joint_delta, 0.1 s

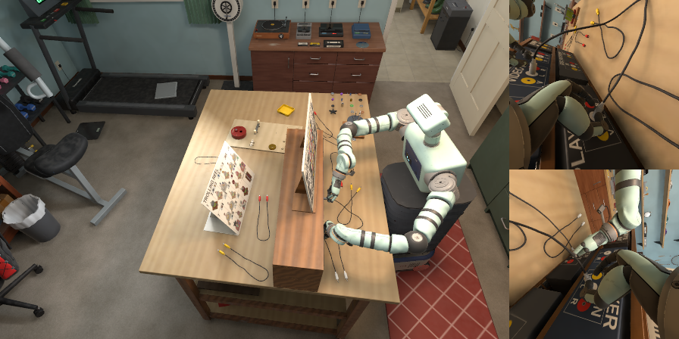R joints 99 21 -60 79 80 -73 11, 608 142 175, 47 -8 -88, 18 98 0, 7, tips 18 27 90, 15 57 91, 5 37 55. L joints 75 68 -62 74 144 -72 -78, 637 271 55, 35 -6 -93, 19 98 1, 9, tips 17 -25 89, 15 -56 91, 5 -36 57. Torso joints 172. Base. Camera 940 992 1413, 1 -65 -76, -100 6 -6

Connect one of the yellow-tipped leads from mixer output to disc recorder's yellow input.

R510522502555514468547503t498497500i500500500m500500505 L494545512555514491516501t498501501i500501500m500500504 B500500500
